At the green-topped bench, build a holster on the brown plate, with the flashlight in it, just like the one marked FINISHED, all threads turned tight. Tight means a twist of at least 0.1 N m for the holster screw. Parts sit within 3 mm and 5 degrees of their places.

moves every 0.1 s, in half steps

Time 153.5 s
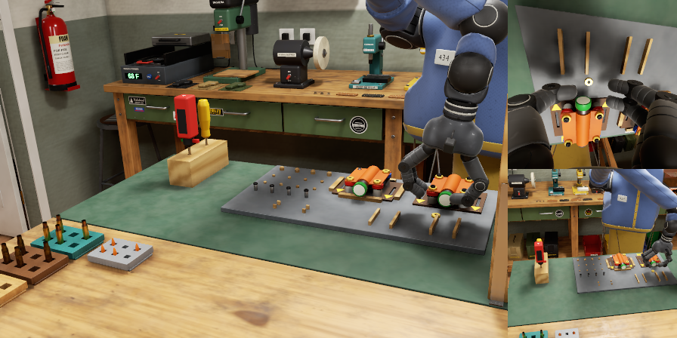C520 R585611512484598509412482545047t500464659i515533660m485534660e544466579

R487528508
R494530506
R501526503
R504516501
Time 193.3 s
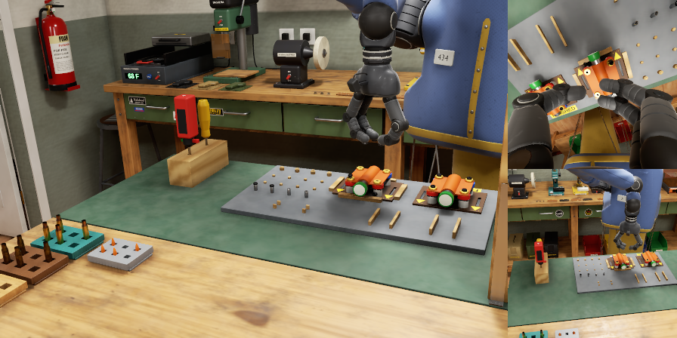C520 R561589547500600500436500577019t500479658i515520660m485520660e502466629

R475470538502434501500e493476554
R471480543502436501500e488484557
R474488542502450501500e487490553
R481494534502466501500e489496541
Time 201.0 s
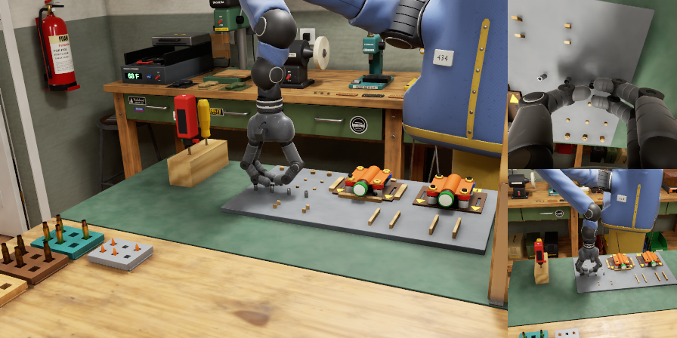C520 R503616558500600500408500540001t500486658i515511660m485508660e486480654

R503488499t500503499i500497499e501494503
R502482501e503490503
R504478501i500497499
R504478499t500501499
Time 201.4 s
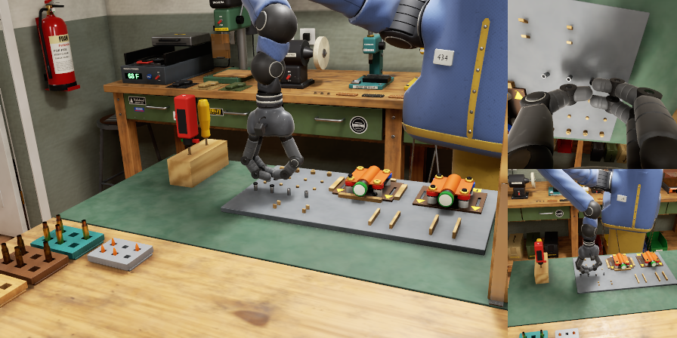C520 R503613558500600500408500540000t500489658i515508659m485507659e487478655

R503482499m500499500
R502488501t500501500i500499500
R502492501
Rm500499500
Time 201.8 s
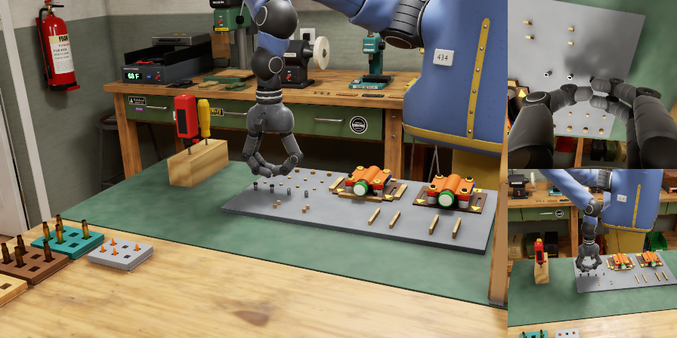C520 R503611558500600500408500540000t500490657i515507659m485506659e488477656

Rt500501500i500499500
hold
Rt500499500i500501500m500501500
R504500501501500498500t500495501i500506501m500506501
Rt500491501i500511501m500512501
Rt500491501i500511501m500512501
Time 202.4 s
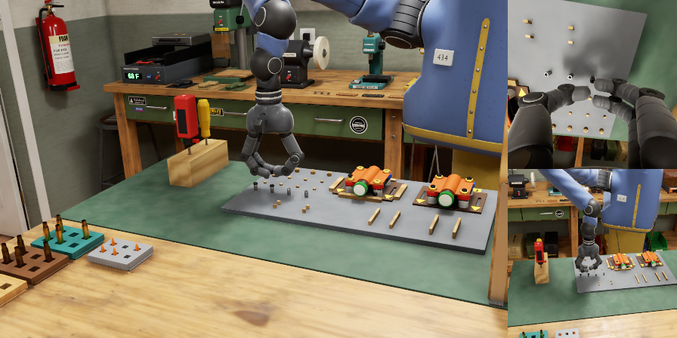C520 R503611559501600500408501540007t500484658i515514660m485513660e487477656

Ri500508500
Rt500497500m500504500
hold
R503504499
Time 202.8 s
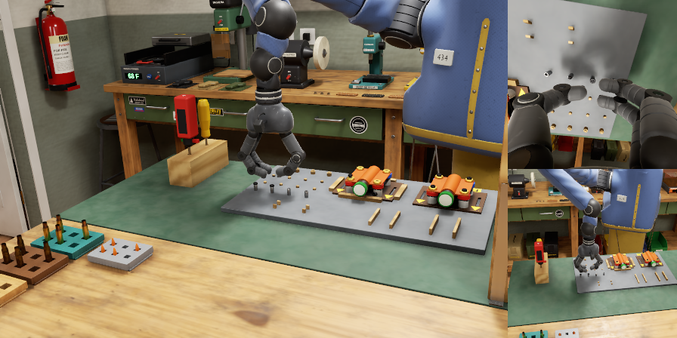C520 R503611558501600500408501540017t500480658i515519660m485519660e487477656

R503516499
R503524499
R503520499
R503512499
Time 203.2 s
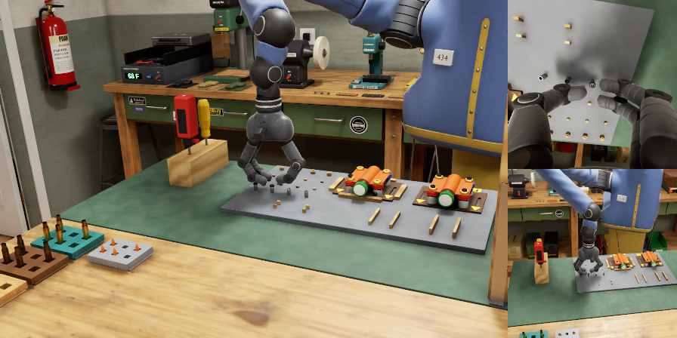C520 R503616558501600500408501540017t500480658i515519660m485519660e486480654

hold
R504498501
hold
hold
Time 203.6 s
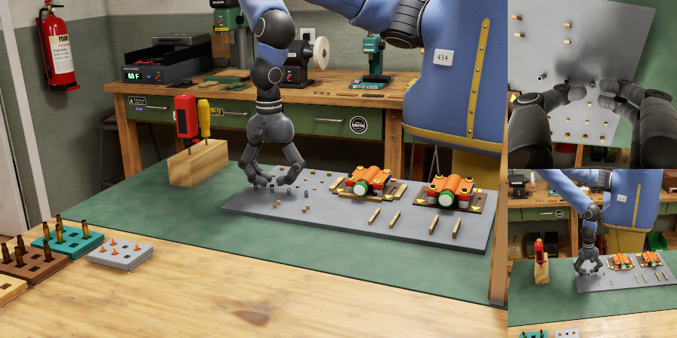C520 R503616558501600500408500540017t500480658i515519660m485519660e486480654

R503498499499500502500
R504498501
hold
hold
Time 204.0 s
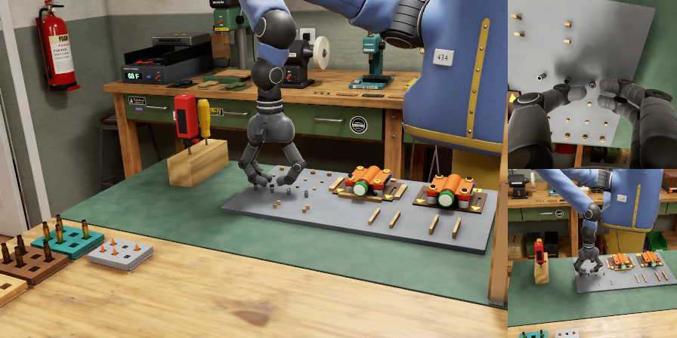C520 R503617559500600500408500540017t500480658i515519660m485519660e486480654

hold
Rt500506500i500495500m500495500
hold
Rt500506500i500495500m500495500
Rt500504500i500495500m500495500
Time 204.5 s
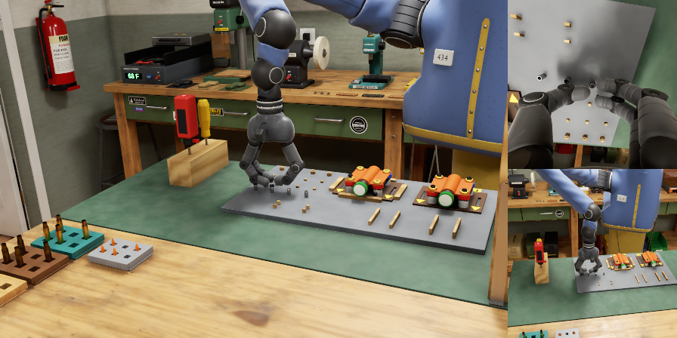C520 R503617559500600500408500540006t500486658i515514660m485514660e486480654

Rt500503500i500495500m500495500
Rt500503500i500495500m500495500
Rt500499500i500499500m500498500
Rt500501498i500498498m500500499
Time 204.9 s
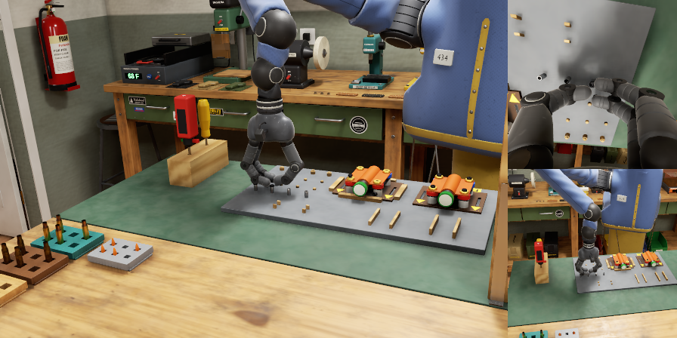C520 R503616559500600500408500540001t500487659i515512661m485509660e486480654

Rm500500499
Rt500503499i500497499m500499499
Ri500497499
hold
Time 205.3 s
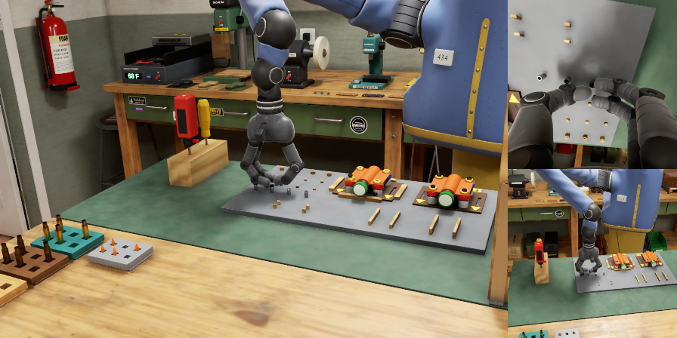C520 R503617559500600500408500540001t500487659i515512661m485509659e486480654

Rt500502499
Rm500499500
hold
R503494499
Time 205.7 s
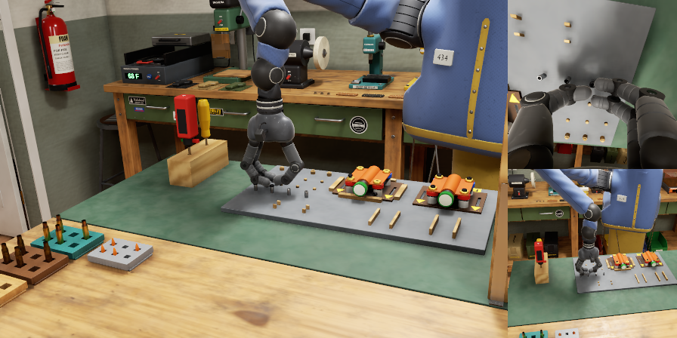C520 R503616559500600500408500540000t500487659i515512661m485508659e486480654

R503488499
R503482499
R504478501
R508472501
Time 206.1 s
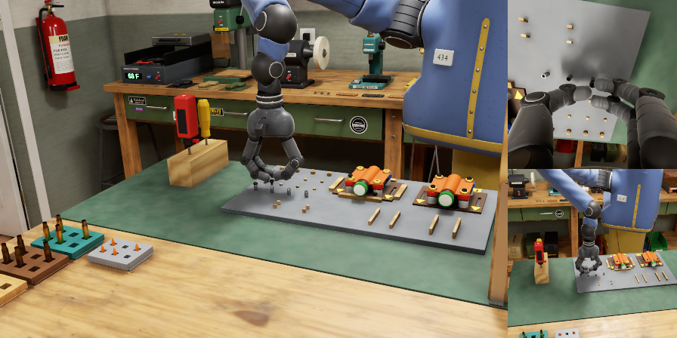C520 R504613559500600500408500540000t500487659i515512661m485508659e487479655

R516462497e512478502
R537460489
R571470483
R594482475
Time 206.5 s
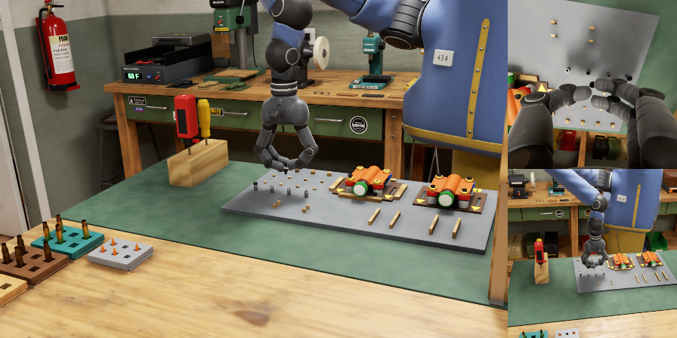C520 R514606556500600500408500540000t500487659i515512661m485508659e490474653

R603492474
R605498473e519494441
R605498475e522494438
R605496475501500498500e522498438
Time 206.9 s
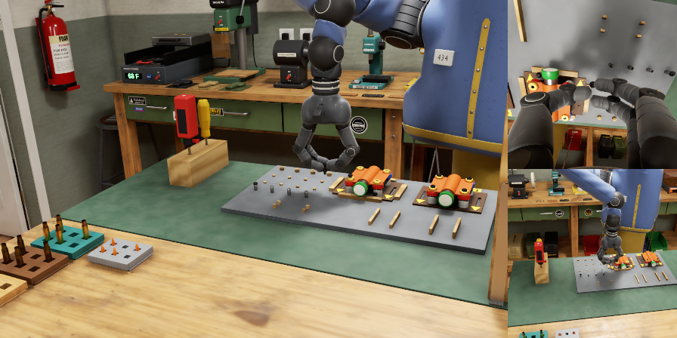C520 R537606550499600500408499540000t500487659i515512661m485508659e495471640

R607498475e524500436
R600500475
R593498477
R576500480
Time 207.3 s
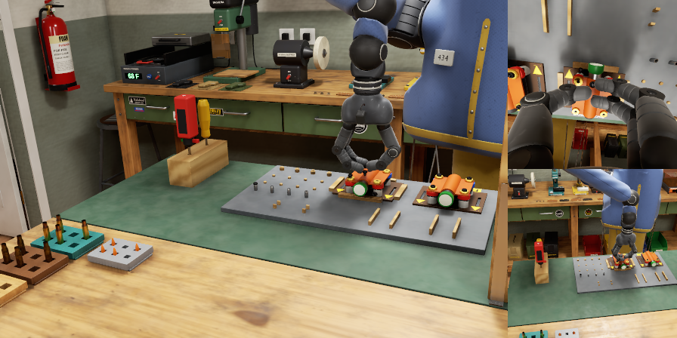C520 R558606545499600500408499540000t500487659i515512661m485508659e501470625

R550506487
R527506494
R511502499
hold
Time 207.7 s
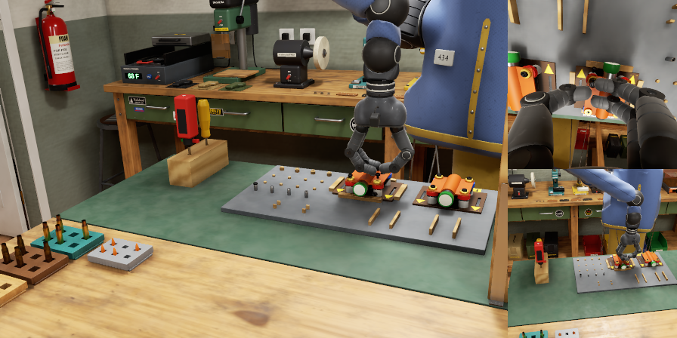C520 R563607544500600500408500540000t500487659i515512661m485508659e503471620

hold
R503504499
R502508501501500498500
R502506501
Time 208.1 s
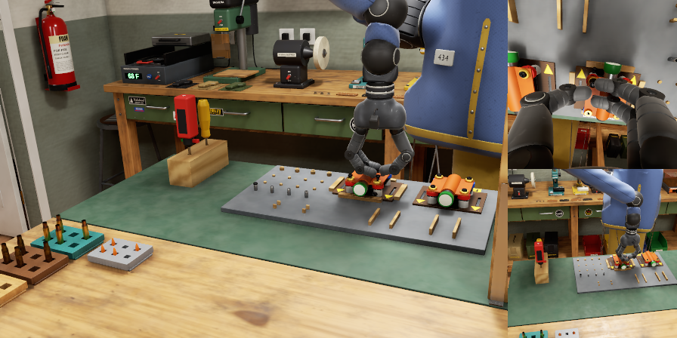C520 R563608544501600500408500540000t500487659i515512661m485508659e503472620

hold
hold
hold
R502498501499500502500
R502498501499500504500
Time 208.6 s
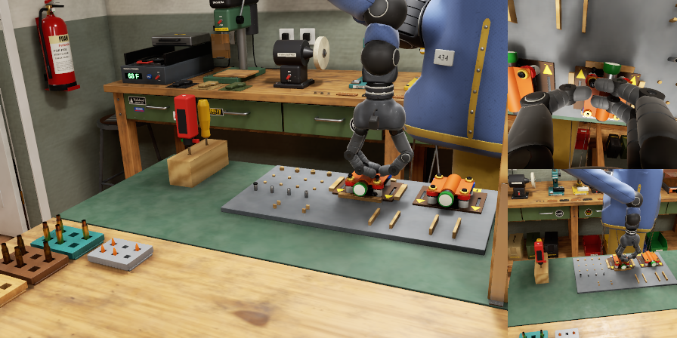C520 R562609544500600500408500540000t500487659i515512661m485508659e503473620

hold
R503500499
R500500500
hold
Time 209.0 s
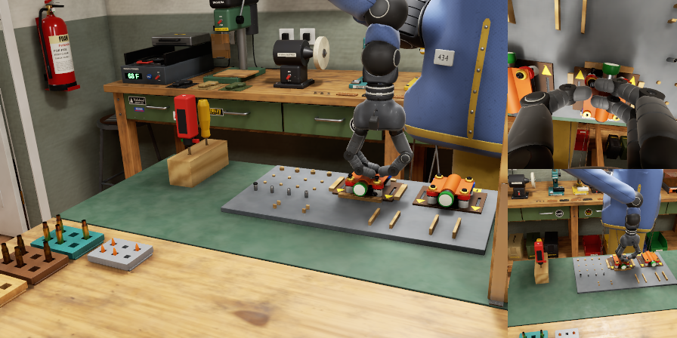C520 R562609544499600500408500540000t500487659i515512661m485508659e503472620

hold
R504500499
hold
hold
hold
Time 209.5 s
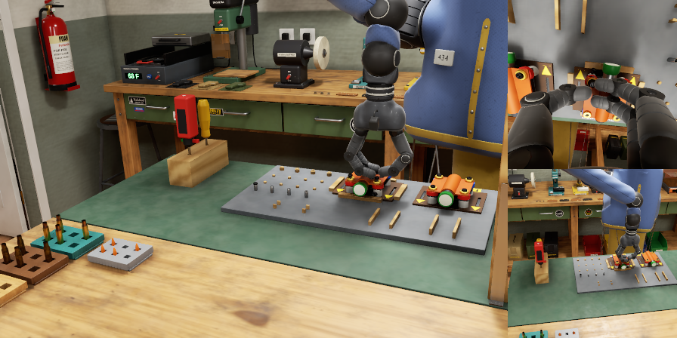C520 R562609544499600500408500540000t500487659i515512661m485508659e503473619

hold
R506498500
hold
Ri500495498
R504500501
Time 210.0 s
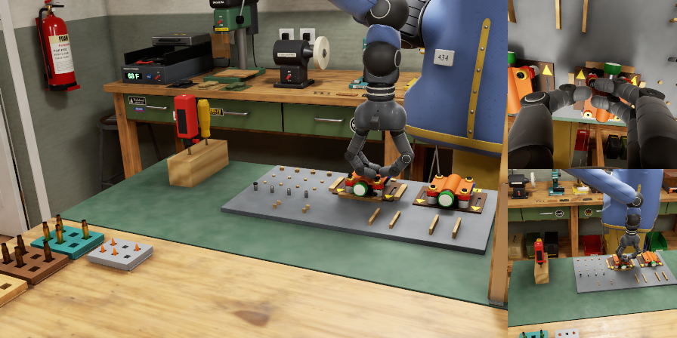C520 R563609544499600500408499540000t500487659i515512661m485508659e503473619

hold
hold
hold
hold
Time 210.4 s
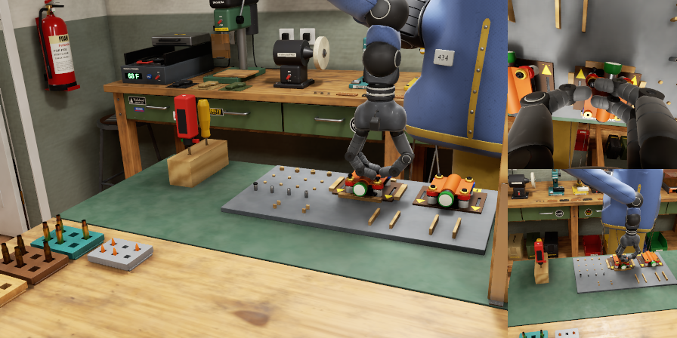C520 R563609544499600500408500540000t500487659i515512661m485508659e503473619

R502498501
hold
R503500499
R503500499
hold
